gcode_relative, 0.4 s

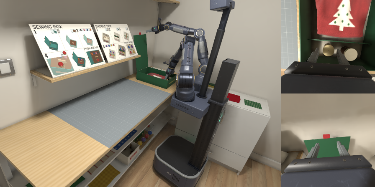R 730 -165 517, 93 13 -34, 13 -99 0, 59. L 413 -155 84, 23 3 -97, 13 -99 0, 58. Base. Camera -371 1301 684, 54 -71 -45, -76 -64 9

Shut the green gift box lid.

T2 G91 G1 X-1.9 Y9.5 Z47.6 A0.8 B0.0 C-3.3 S61.1
